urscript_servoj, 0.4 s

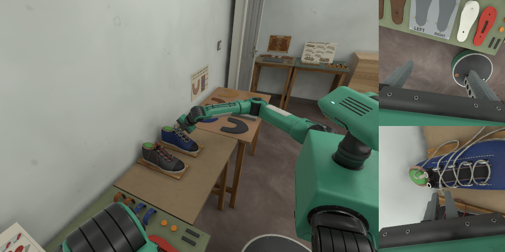R joints 87 43 -84 88 56 -67 145, 791 -269 139, 64 -4 -76, -76 7 -64, 12. L joints 165 70 -138 94 112 -112 19, 456 533 367, 0 0 -100, 0 -100 0, 110. Torso joints 534. Base. Camera 314 599 817, 35 -76 -54, -91 -41 -2
servoj([1.5165, 0.7491, -1.4728, 1.5306, 0.9814, -1.1712, 2.5264]) # right
rq_move(226) # right
servoj([2.8727, 1.2301, -2.4172, 1.6488, 1.9621, -1.9560, 0.3240]) # left
rq_move(0) # left
set_torso([0.534])
set_base([0.000, 0.000, 0.0000])

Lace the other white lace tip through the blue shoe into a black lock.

servoj([1.5207, 0.7333, -1.4834, 1.5228, 0.9633, -1.1950, 2.5361]) # right
set_base([0.000, 0.000, 0.0001])
